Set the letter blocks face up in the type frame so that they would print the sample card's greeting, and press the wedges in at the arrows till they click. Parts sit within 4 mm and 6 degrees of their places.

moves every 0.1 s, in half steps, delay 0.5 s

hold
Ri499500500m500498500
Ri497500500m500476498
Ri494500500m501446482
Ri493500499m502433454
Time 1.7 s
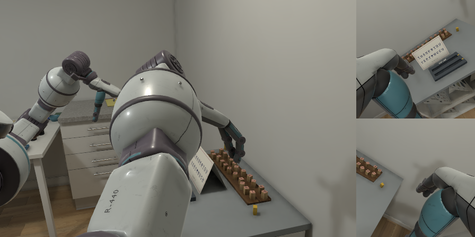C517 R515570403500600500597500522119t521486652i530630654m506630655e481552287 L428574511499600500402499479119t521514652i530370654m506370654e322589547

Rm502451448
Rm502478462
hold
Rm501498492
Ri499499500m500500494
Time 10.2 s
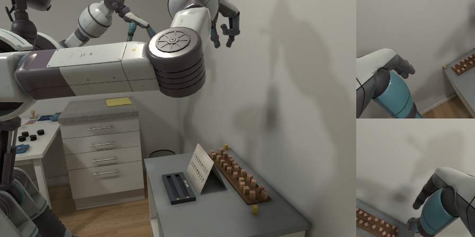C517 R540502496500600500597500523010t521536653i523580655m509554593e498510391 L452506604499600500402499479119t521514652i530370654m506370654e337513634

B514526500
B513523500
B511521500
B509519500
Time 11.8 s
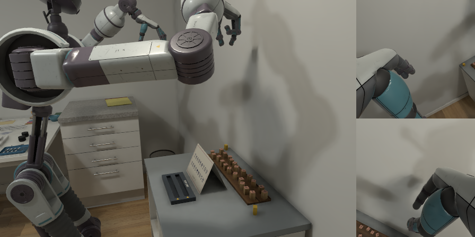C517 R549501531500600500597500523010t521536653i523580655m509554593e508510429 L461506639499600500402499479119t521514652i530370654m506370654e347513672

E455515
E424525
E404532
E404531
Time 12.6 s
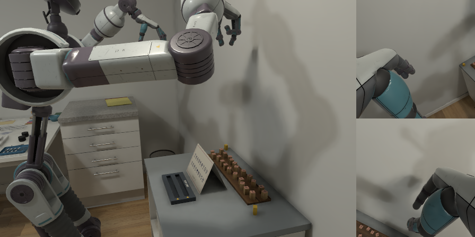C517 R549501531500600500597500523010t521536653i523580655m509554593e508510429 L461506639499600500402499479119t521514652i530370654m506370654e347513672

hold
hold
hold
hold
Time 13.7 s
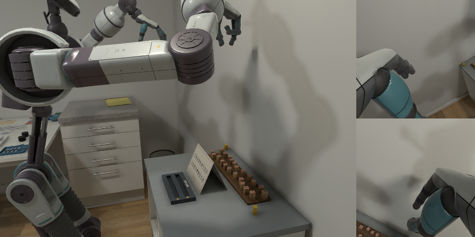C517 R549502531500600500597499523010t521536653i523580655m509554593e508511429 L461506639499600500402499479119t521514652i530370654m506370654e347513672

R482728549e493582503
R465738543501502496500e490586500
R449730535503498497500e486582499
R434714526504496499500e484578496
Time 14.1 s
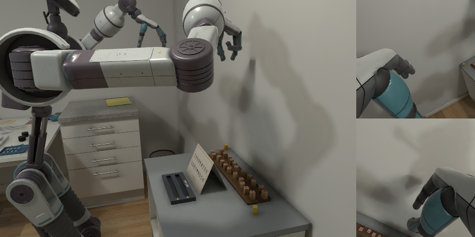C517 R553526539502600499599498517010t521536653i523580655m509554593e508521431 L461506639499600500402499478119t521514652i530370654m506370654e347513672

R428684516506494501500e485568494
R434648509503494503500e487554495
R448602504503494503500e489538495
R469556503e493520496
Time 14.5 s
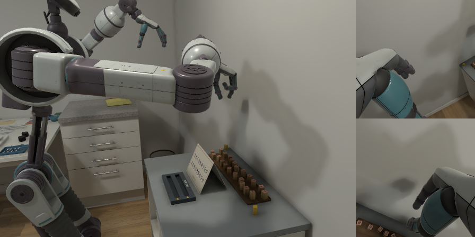C517 R549574549505600497599496514010t522536653i523580655m509554593e506537432 L462506639499600500402499479119t521514652i530370654m506370654e347513672

R485524501
hold
hold
hold
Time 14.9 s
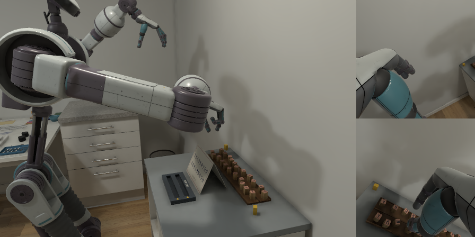C517 R536609552504600499598496518010t522536653i523580655m509554593e504549431 L461506639499600500402499479119t521514652i530370654m506370654e347513672

R502500500
R504500501
R506502501
R508508502
R510524502
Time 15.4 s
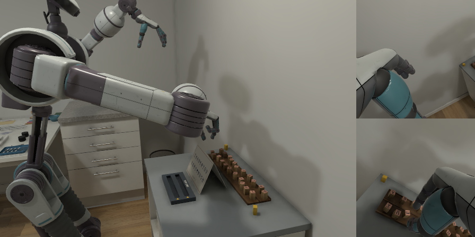C517 R533614553503600500598497519010t522536653i523580655m509554593e503550431 L461506639499600500402499479119t521514652i530370654m506370654e347513672

R510540502
R508552500
R508554502502498500500e493522503
R506546501e496516501
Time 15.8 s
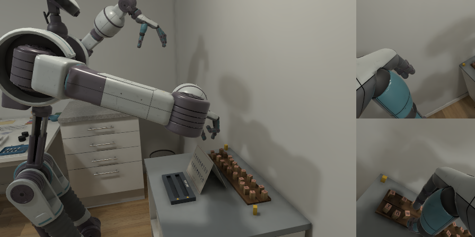C517 R533614553503600500598497519010t522536653i523580655m509554593e503550431 L461506639499600500402499479119t521514652i530370654m506370654e347513672

R502532500
R502516499
R502504500
R500500500
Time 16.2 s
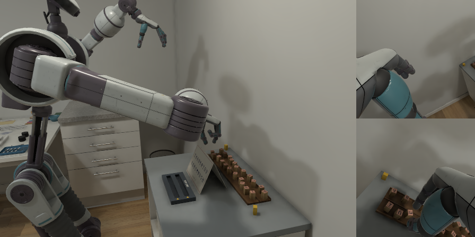C517 R536623553503600500598497519010t522536653i523580655m509554593e502555432 L461506639499600500402499479119t521514652i530370654m506370654e347513672

hold
R500500500
R505500505
R510502511
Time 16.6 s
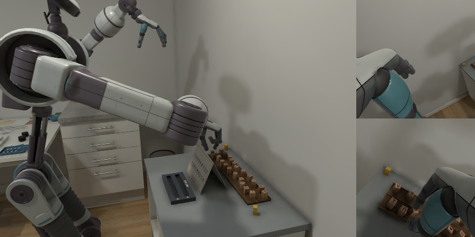C517 R536629553503600501598497519010t522536653i523580655m509554593e501557433 L461506639499600500402499479119t521514652i530370654m506370654e347513672

R512508517
R516514520
R514520520
R511522515
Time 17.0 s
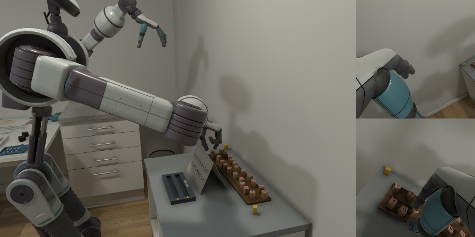C517 R536629553503600501598497519010t522536653i523580655m509554593e501557433 L461506639499600500402499479119t521514652i530370654m506370654e347513672

R505526505
R502526500e497506505
R500524500
R500518500t500502500i500497500
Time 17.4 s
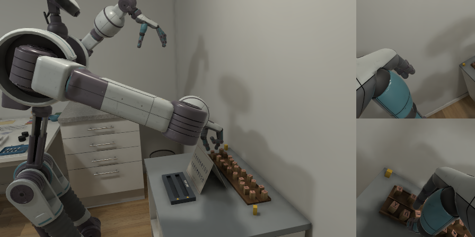C517 R539631557503600501598497519010t522536653i523580655m509554593e501559437 L461506639499600500402499478119t521514652i530370654m506370654e347513672

R498518500t500505500i501494500
R500512500
Rt500505500i501494500
R500502500t500501499i500497499
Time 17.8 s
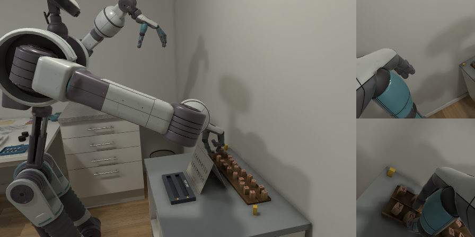C517 R540636558503600501598497519010t522536653i523580655m509554593e501560439 L461506639499600500402499479119t521514652i530370654m506370654e347513672

Rt501505498i501493498m500500498
Rt501510497i502489496m500499496
R500496500t501512496i502489496
R500474500t501512497m500500496
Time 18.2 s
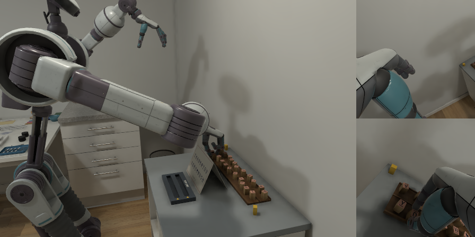C517 R540639558503600501598497519005t522540653i524575655m509554593e500562439 L461506639499600500402499479119t521514652i530370654m506370654e347513672

R500446500m500500496e512472494
R500406500500498500500m500500496e519450490
R499378498500496500500m500500496e520436484
R494360492500486500500e519426470
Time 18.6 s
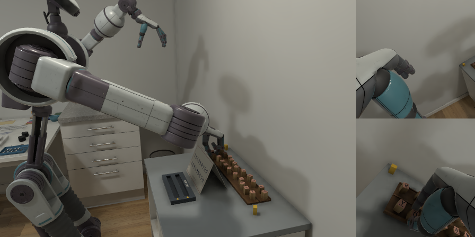C517 R540639558503600501598497519003t522540653i524573655m509554591e500562439 L461506639499600500402499479119t521514652i530370654m506370654e347513672

R485362486498472501500m500500496e515424454
R475386476498452501500e506430430
R466416468500434502500m500500496e494438410
R461458458501420502500e485456398
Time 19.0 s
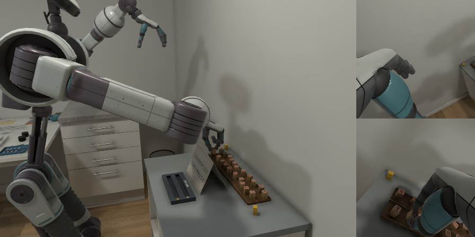C517 R540625558503600502598496520003t521541653i524573655m509554586e503553436 L462506639499600500402499479119t521514652i530370654m506370654e347513672

R455484455501412504500e478466400
R457500455501416504500t502511497m500502499e480460417
R462496462501424502500e483452439
R465498467501428502500e486464454
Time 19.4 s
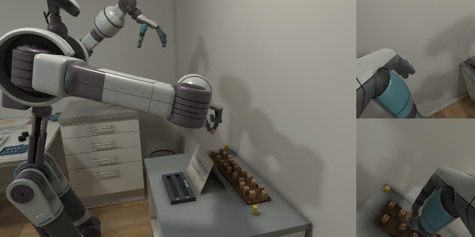C517 R536600555504600501589496545003t521541653i524574655m509554582e504538423 L461506639499600499402499479119t521514652i530370654m506370654e347513672

R464500469503430505500e489482467
R466502468501432504500
R469500466501434504500
R465500465501428504500e487556493
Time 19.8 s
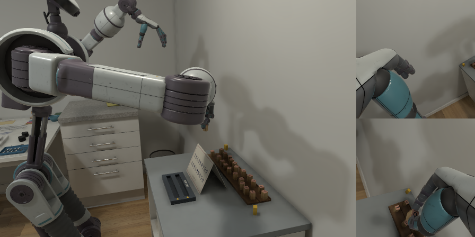C517 R527596546503600502549496587003t521541653i524574655m509555579e501530407 L462506639499600500402499479119t521514652i530370654m506370654e347513672

R459500464499422504500e485596505
R454504460499414504500e492584519
R451502456499406504500
R449502453498398501500
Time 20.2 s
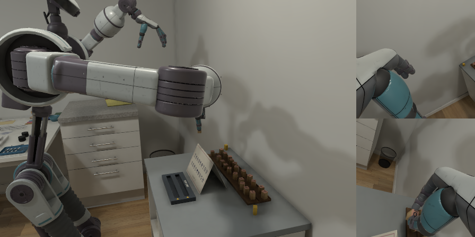C517 R519596540502600503501497600004t521541653i524573655m509556579e499528401 L461506639499600499402499479119t521514652i530370654m506370654e347513672

R446516450498394501500e519510552
R445534452497396503500e518510556
R451566456495404503500e516512553
R458594461496416501500e513518550
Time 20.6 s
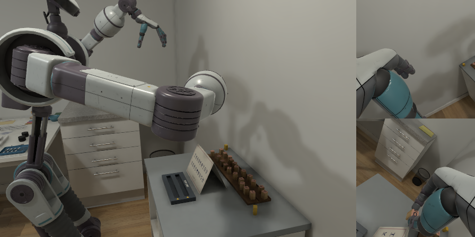C517 R512596533499600504454496589004t521541653i524574655m509556579e496541402 L461506639499600500402499479119t521514652i530370654m506370654e347513672

R468612470496436501500e505532542
R476610478496456501500e498540534
R486592489498474501500e496536526
R491568494498488500500
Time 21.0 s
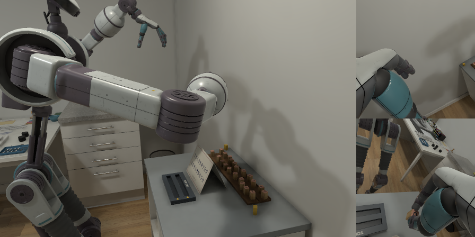C517 R499600521497600503404497527004t521541653i524574655m509556579e500545412 L461506639499600500402499479119t521514652i530370654m506370654e347512672

R499532498498496500500
hold
hold
R500502500501500496500
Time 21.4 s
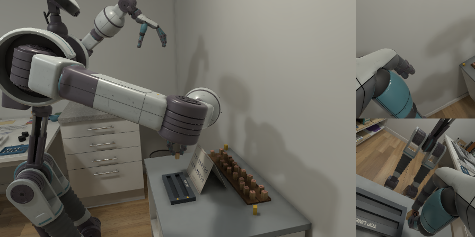C517 R493623516496600500401496485004t521541653i524573655m509556579e500553418 L461506639499600500402499478119t521514652i530370654m506370654e347513672

R502502499
R503504497501502494500
R503508497501502494500
R503518497501502494500
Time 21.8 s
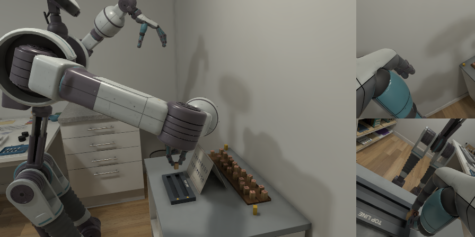C517 R492629515496600499402496482004t521541653i524573655m509556579e499554419 L461506639499600500402499479119t521514652i530370654m506370654e347513672

R502524499503502495500t503512497
R500528500
R500530500
R500530502
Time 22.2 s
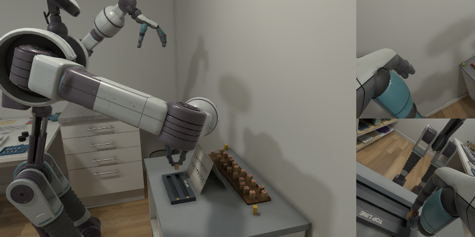C517 R493629515499600500401500483004t521541653i524573655m509556579e499554418 L461506639499600500402499479119t521514652i530370654m506370654e347513672

R499526504t502508498i501492498
R499518504t500503499i500497499
R500512502t500499500i500501500
R500506502
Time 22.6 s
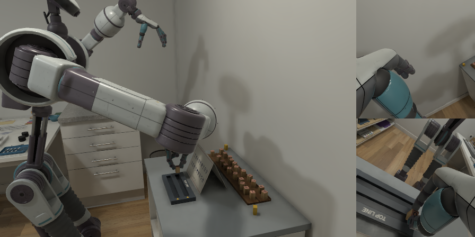C517 R494635515502600502401502484004t522541653i524574655m509556579e498557417 L461506639499600500402499479119t521514652i530370654m506370654e347513672

R500504500t500499500
Rt500499500i500501500
Rt500497500i499503500
Rt501499500i500501500
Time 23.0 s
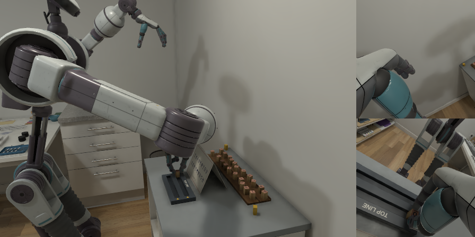C517 R493639515502600502401502484004t522540653i524575655m509556579e497559419 L461506639499600500402499479119t521514652i530370654m506370654e347513672

R500498500t500496500i499504500m500500501
Rm500498505
R500498500i499504500m500499504
Rm500499509
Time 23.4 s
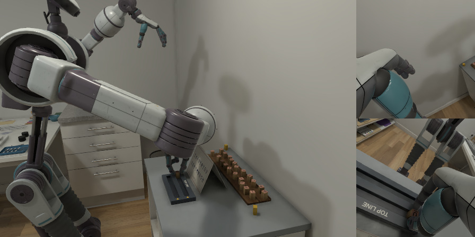C517 R493640515502600502401502484007t522539653i524576655m509556579e497559419 L461506639499600500402499479119t521514652i530370654m506370654e347513672

Rm500501506
R500498500m500500504
Rm500500503
Rm500500503
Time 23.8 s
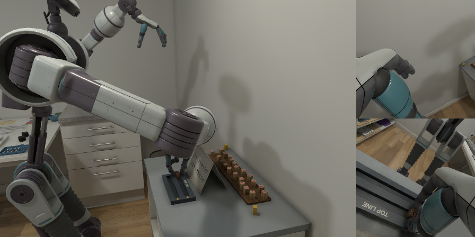C517 R493640515502600502401503484012t522535653i523580655m509554582e497559418 L461506639499600500402499479119t521514652i530370654m506370654e347513672

hold
Rm499500503
R500498500
R500476500e506482499
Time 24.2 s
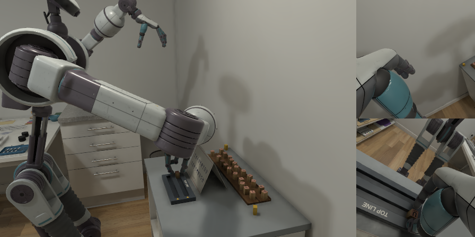C517 R493639515502600502401503484013t522534653i523582655m509555588e497559418 L461506639499600500402499479119t521514652i530370654m506370654e347513672

R502446500e511468496
R508406502500506500500e513454489
R516378502500516502500e511446480
R542362504500538502500e509440469
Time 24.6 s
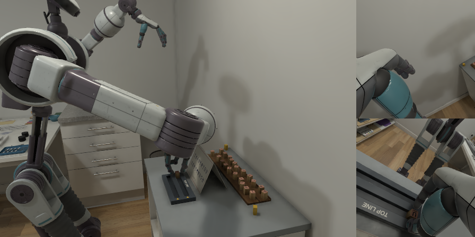C517 R493639515502600502401502484013t522534653i523582655m508554593e497559418 L461506639499600500402499479119t521514652i530370654m506370654e347513672

R568370506500562502500t499501500i500498500e503444460
R592404509499586504500t499500500i500499500e493462451
R609438509501602504500t500504499i501496499m500500499e486474447
R617472509501608502500t500501500i500499500m501500500e480488446
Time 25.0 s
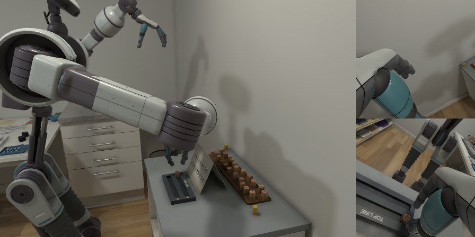C517 R495622516503600501401503489013t522534653i523582655m508554593e499550416 L461506639499600499402499479119t521514652i530370654m506370654e347513672

R619494509504610501500t500499500e479496448
R617514509504610501500t500503499i500496499m500500499e478502452
R617532509504610499500t501508499i501491498m500500496e479504458
R611558507505606497500t501511498i502489497e483510469
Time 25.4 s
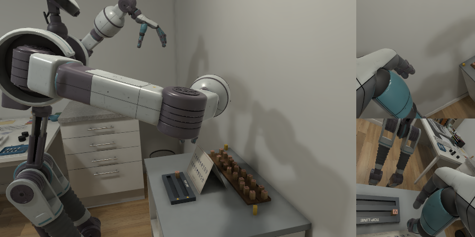C517 R512600517501600499410501544012t521535653i523580655m508554593e499541406 L461506639499600500402499479119t521514652i530370654m506370654e347513672

R605582508505600497500m500500496e488518483
R593604507505588495500t499495502i499506502m500500504e492528498
R581612506503576495500t499492502i498509503m500500503e495534511
R556600505503556495500e496534516
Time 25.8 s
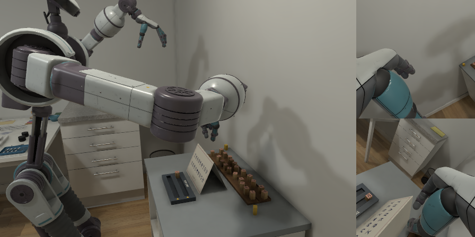C517 R536602519498600500468500595006t522539652i524576654m509554591e495540398 L461506639499600500402499479119t521514652i530370654m506370654e347513672

R532578503503534495500m500500501
R514548501i500501500
R504522499501504496500
hold
